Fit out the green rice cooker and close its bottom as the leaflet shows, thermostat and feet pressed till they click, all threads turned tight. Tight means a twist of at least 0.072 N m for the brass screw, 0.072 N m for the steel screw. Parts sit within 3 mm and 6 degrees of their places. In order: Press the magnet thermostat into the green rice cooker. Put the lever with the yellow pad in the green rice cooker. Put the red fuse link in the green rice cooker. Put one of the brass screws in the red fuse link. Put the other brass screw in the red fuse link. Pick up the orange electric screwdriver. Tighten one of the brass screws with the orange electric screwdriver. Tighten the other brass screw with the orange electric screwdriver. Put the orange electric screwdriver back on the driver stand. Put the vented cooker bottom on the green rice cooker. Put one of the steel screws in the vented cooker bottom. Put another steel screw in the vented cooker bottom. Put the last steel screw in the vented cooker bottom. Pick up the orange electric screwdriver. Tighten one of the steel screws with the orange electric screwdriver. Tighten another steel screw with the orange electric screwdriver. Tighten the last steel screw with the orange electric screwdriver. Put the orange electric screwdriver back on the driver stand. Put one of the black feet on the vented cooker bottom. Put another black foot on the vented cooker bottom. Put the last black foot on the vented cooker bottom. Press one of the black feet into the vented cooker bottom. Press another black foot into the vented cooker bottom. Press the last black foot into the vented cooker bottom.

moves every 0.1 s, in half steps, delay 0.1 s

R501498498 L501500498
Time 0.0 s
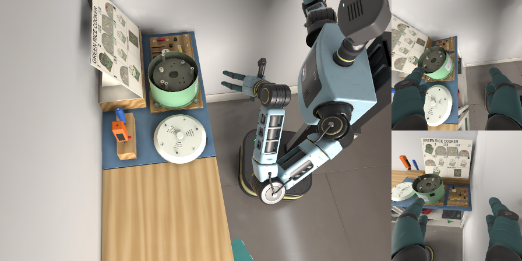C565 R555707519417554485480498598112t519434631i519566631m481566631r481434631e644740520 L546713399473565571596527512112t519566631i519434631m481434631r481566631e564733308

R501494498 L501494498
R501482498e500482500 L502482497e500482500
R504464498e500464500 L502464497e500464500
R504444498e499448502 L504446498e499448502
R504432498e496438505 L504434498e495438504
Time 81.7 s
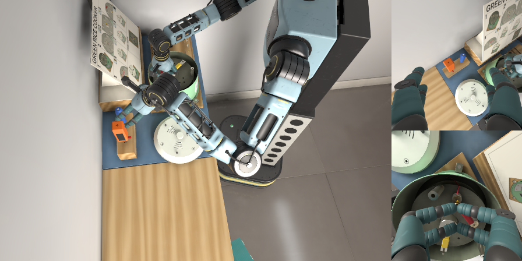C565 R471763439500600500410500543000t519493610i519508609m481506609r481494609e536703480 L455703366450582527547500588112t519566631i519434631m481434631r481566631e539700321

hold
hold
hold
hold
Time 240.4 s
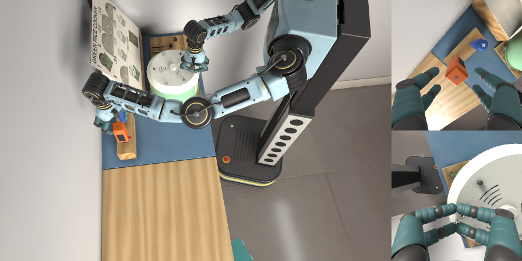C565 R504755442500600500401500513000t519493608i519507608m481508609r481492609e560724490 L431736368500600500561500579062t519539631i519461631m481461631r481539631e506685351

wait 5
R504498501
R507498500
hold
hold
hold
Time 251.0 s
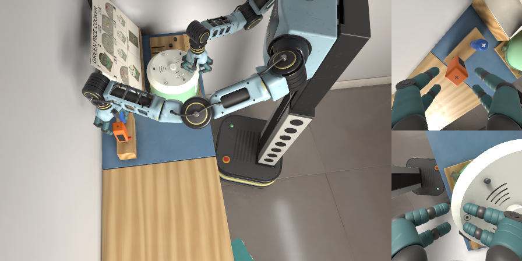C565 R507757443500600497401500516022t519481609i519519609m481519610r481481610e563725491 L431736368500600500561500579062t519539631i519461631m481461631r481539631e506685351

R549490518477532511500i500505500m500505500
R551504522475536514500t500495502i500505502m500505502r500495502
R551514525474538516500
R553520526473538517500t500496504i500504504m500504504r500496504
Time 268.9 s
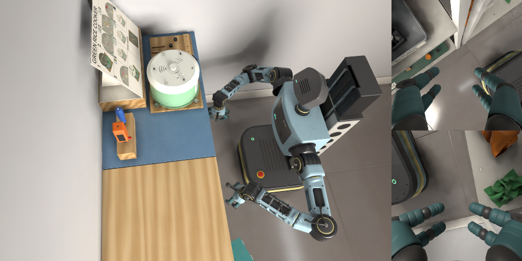C565 R541892456500600500401500514036t519474611i519526611m481526611r481474611e592854510 L555865330477597512547500588062t519539631i519461631m481461631r481539631e632799283

R502558501e500558500 L500558500e500560500
R502558501e500558500 L502556501e500560500
R502556501e500558500 L502556501e500558500
R500558500e500558500 L502558501e500560500
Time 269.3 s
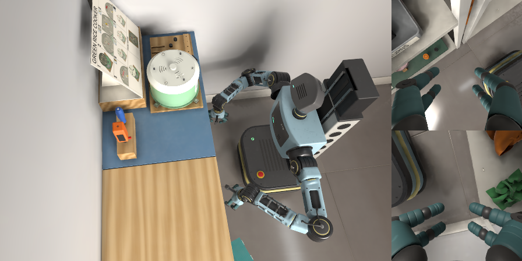C565 R541901456500600500401500514036t519474611i519526611m481526611r481474611e592863510 L555875330477597512547500588062t519539631i519461631m481461631r481539631e632808283

R500556500e498558499 L502556501e500558500
R500558500e500558500 L500558500e500560500
R503556500e500558500 L500556500e500558500
R502556501e500558500 L501556498e500560500
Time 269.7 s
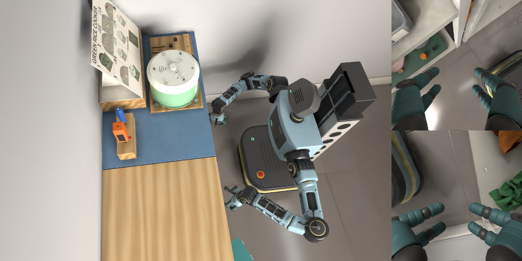C565 R541910456500600500401500514036t519474611i519526611m481526611r481474611e592872510 L555884330477597512547500588062t519539631i519461631m481461631r481539631e632817283

R502558501e500558500 L502556501e500560500
R500558500e498560499 L502556501e500560500
R500560500e500560497 L502560501e500562500
R500558500e500560497 L502558501e500560500
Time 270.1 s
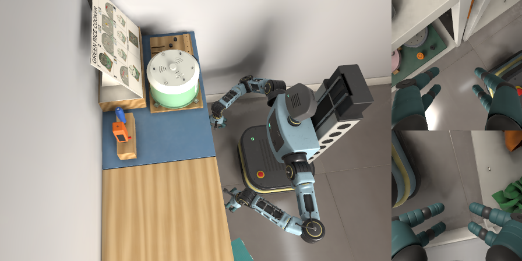C565 R541919456500600500401500514036t519474611i519526611m481526611r481474611e592881510 L555893330477597512547500588062t519539631i519461631m481461631r481539631e632826283

R500556500e500558500 L500556500e500558500
R502554501e500558500 L500554500e500558500
R502556501e500558500 L501556498e500558500
R500556500e500558500 L503556500e500560500
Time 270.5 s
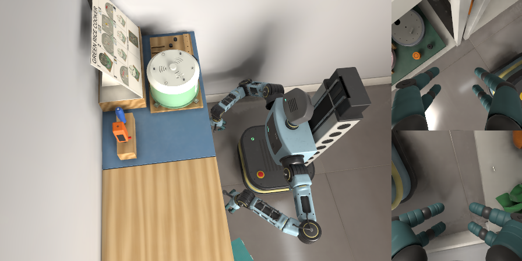C565 R541928456500600500401500514036t519474611i519526611m481526611r481474611e592891510 L555902330477597512547500588062t519539631i519461631m481461631r481539631e632835283

R500558500e500558500 L502556501e500560500
R500558500e498558499 L502556501e500560500
R500554500e498558499 L500554500e500558500
R500548500e497556500 L500548500e500554500
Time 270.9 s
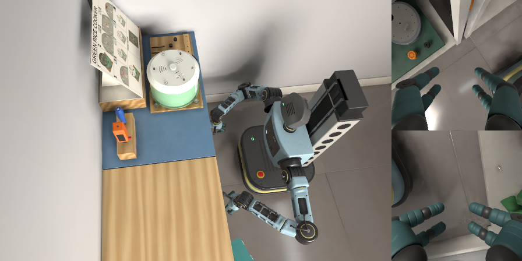C565 R541937456500600500401500514036t519474611i519526611m481526611r481474611e592900510 L555911330477597512547500588062t519539631i519461631m481461631r481539631e632845283

R500540500e496550499 L500540500e502548501
R502532501e497540500 L502532501e502538501
R502522501e498528499 L502522501e500526500
Le500516500
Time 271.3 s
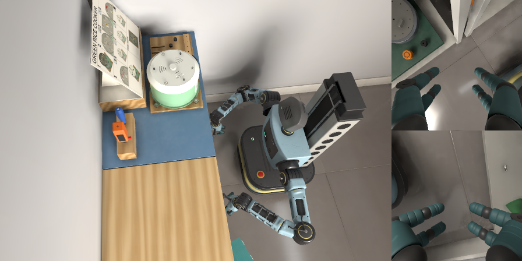C565 R541944456500600500401500515036t519474611i519526611m481526611r481474611e591908510 L555918330477597512547500588062t519539631i519461631m481461631r481539631e632852284

R500506500
hold
hold
hold
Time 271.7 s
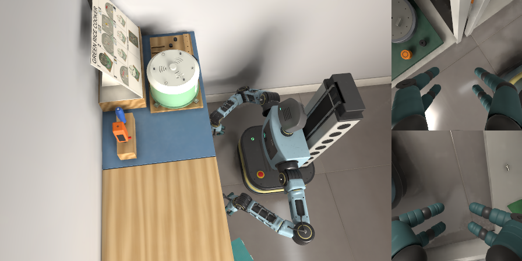C565 R541946456500600500401500514036t519474611i519526611m481526611r481474611e591910510 L555919330477597512547500588062t519539631i519461631m481461631r481539631e632854284

hold
hold
hold
hold
R501502498
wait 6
R491514496500494500500t500501499i500498499m500498499r500502499e490492503
R480532493500486500500t500502498i500496498m500496498r500504498e482486504
